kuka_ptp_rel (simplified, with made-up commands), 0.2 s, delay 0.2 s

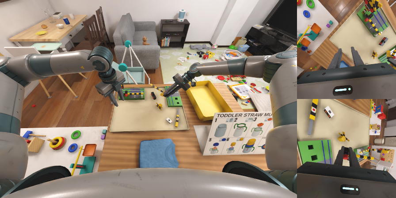R joints 91 41 -122 86 -35 47 19, 606 -150 117, -16 65 -74, 19 76 63, 19. L joints 86 41 -84 129 -91 95 -37, 463 158 240, 0 0 -100, 81 -58 0, 39. Torso joints 720. Camera 131 -2 697, 60 -1 -80, -2 -100 0

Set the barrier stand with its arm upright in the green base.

R: PTP_REL {A1 1.34, A2 2.06, A3 -2.61, A4 -0.54, A5 5.62, A6 -0.14, A7 9.31}
R: GRIP(0.0)
L: PTP_REL {A1 0.13, A2 -0.01, A3 0.09, A4 -0.02, A5 0.19, A6 0.08, A7 0.00}
SET_torso({t1 -1.4})
